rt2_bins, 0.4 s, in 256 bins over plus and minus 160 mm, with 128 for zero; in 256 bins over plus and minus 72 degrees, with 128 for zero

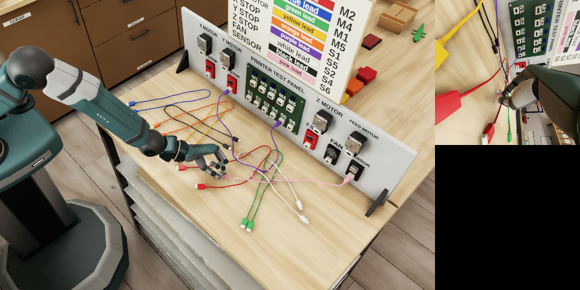R 538 493 23, 64 10 -76, 16 95 26, 0, tips 15 37 124, 16 57 126, 6 44 74. Base. Camera 1023 33 1009, -45 42 -78, 69 73 -1

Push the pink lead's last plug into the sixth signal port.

0 128 132 127 128 128 128 255 128 128 128 128 128 128 128 128 128 128 128 128
